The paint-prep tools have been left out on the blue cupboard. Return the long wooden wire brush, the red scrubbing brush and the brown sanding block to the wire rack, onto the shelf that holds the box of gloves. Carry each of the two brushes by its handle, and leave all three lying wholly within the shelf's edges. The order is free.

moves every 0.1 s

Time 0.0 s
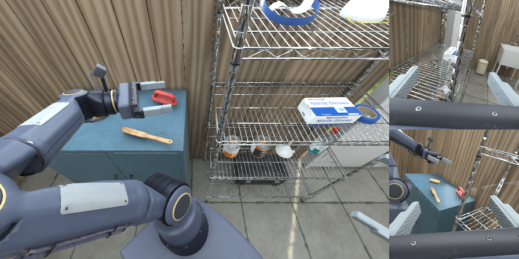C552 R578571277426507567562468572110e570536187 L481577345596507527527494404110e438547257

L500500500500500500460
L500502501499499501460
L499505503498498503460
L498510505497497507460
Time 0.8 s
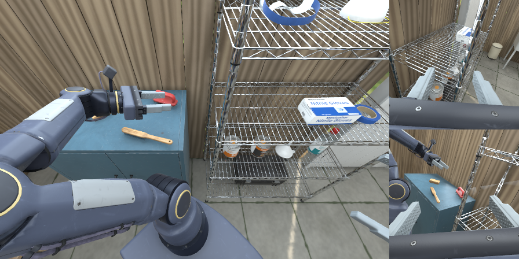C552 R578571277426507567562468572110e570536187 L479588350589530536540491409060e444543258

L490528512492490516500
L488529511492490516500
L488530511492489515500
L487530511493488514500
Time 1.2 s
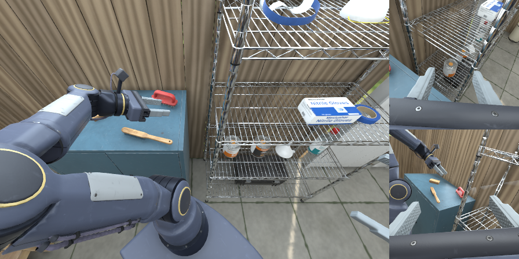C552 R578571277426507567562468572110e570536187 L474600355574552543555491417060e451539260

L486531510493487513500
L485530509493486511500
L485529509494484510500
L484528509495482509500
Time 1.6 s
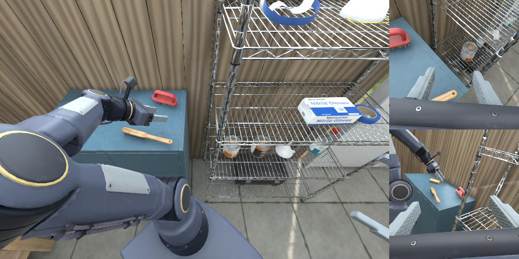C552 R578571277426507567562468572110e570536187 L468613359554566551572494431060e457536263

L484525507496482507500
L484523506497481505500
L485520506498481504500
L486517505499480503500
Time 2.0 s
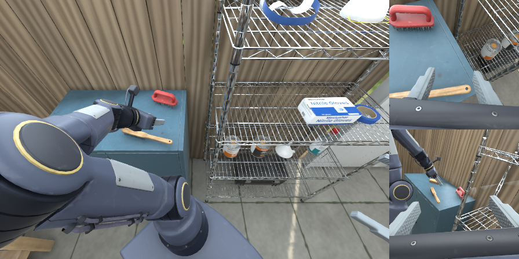C552 R578571277426507567562468572110e570536187 L463621361537571559587497450060e460535265

L487514505500480501500
L487511504500480500500
L488508504501480500500
L488506504501480500500
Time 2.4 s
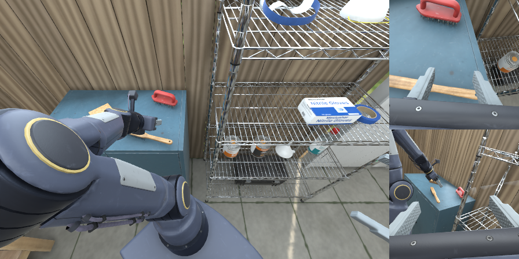C552 R578571277426507567562468572110e570536187 L457626364515571568598498480060e462534266

L489505504502481500500
L490504505502480500500
L491503506502480499500
L491503507502481499500
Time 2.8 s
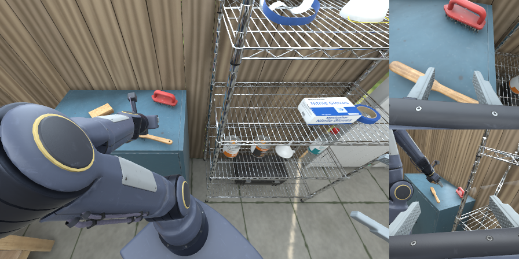C552 R578571277426507567562468572110e570536187 L453628366496570572600497508060e463534267

L491504509502480499500
L493506509501480499500
L495509507500481499500
L497510504499480499500
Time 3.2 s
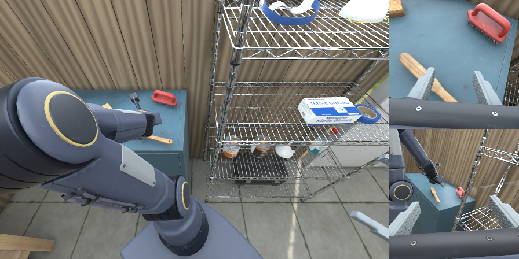C552 R578571277426507567562468572110e570536187 L450631369477569568593495536060e461533275

L500511501499480499500
L502511498499481499500
L504510495499481498500
L505508493498480498500
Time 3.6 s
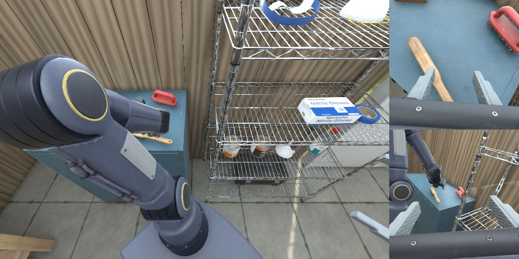C552 R578571277426507567562468572110e570536187 L451635368460571558579494561060e460533286

L506507491498480499500
L507506490498481499500
L508504490498481500500
L508503489498481500500
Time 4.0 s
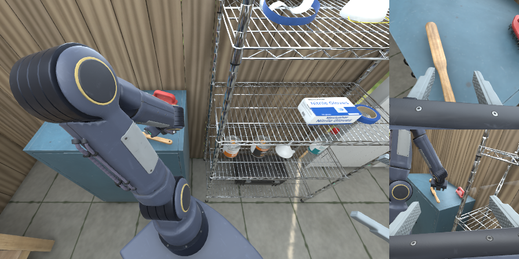C552 R578571277426507567562468572110e570536187 L454638365448573545562495579060e460534296

L509504489498481500500
L507505489498482501500
L505507491498484502500
L503510494499488502500
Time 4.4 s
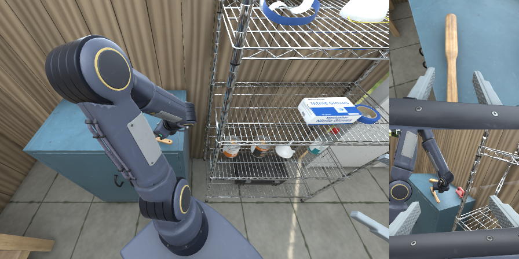C552 R578571277426507567562468572110e570536187 L457640360437573526537499593060e462536307

L500511496499492501500
L499508498
L498504499
L499501499500500500500
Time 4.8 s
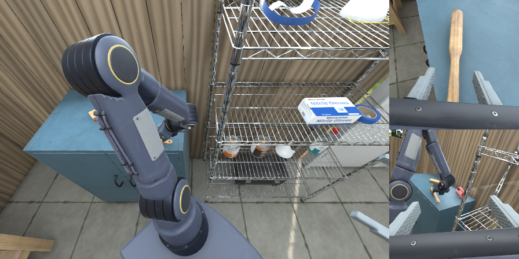C552 R578571277426507567562468572110e570536187 L457643360435573523533500595060e463537313

hold
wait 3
L499499499
hold
hold
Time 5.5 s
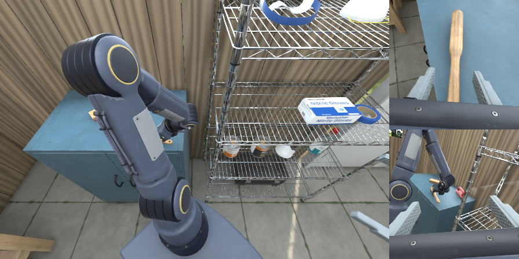C552 R578571277426507567562468572110e570536187 L457643360435573523533500595060e463537313

L499500500
L497505501
L494512503500500501500
L491519504
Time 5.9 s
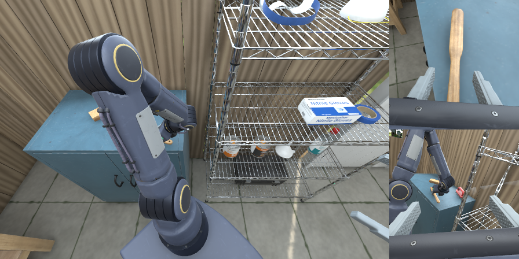C552 R578571277426507567562468572110e570536187 L455647361434572523533500595060e464538316

L489524505
L490523503
L492520502e499513521
L494515500500500500500
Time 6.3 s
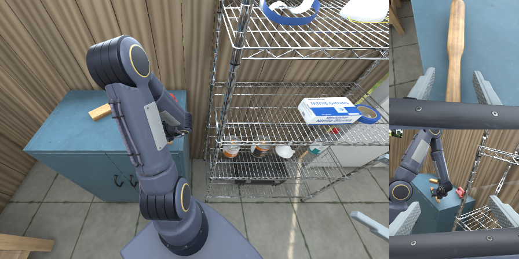C552 R578571277426507567562468572110e570536187 L452656362434572522532500595060e465543325

L496511499
L498506499
hold
hold
L500499499500500500460
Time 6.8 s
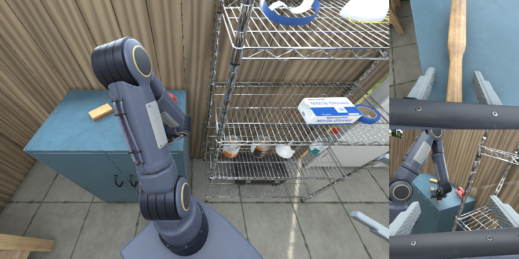C552 R578571277426507567562468572110e570536187 L451658362434572522532500595060e464545329

L500499499500500500460
L500499499500500500460
L499499499500500500460
L499499499500500500460
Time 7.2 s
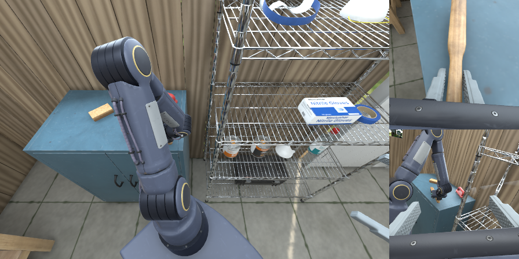C552 R578571277426507567562468572110e570536187 L451658362434572522533500595021e464545328

hold
hold
hold
L500499500
L500494499
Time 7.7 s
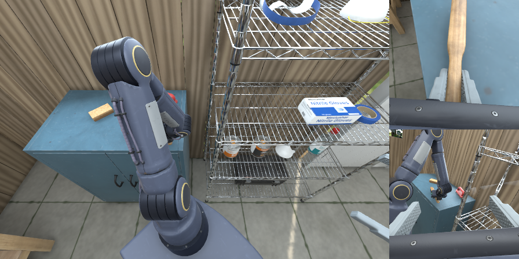C552 R578571277426507567562468572110e570536187 L451658362434572522532501595020e464545328

L500487498
L501477495
L502472493
L503472492
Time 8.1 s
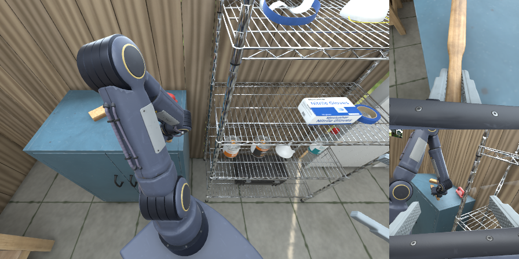C552 R578571277426507567562468572110e570536187 L451652361434572522532500595020e463540319

L504479493
L502488496
hold
hold
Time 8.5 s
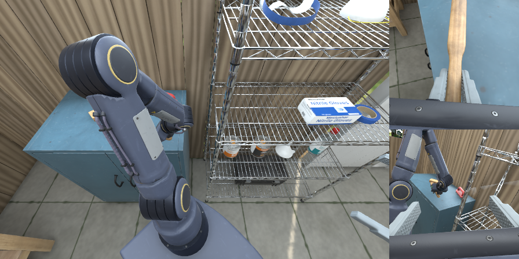C552 R578571277426507567562468572110e570536187 L452645359434572522532500595020e462537313

hold
L502497503500503500500
L506494507500506500500
L510490513500510499500
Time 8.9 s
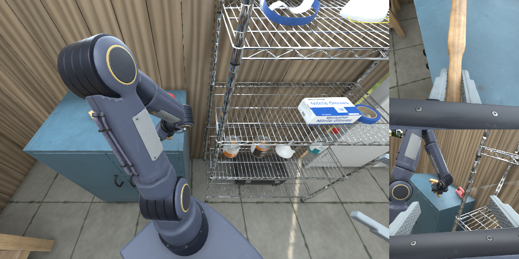C552 R578571277426507567562468572110e570536187 L454644361435572525536501593020e462537312

L514487517499512499500
L518483522499516499500
L521482524499518499500
L522480525499520500500
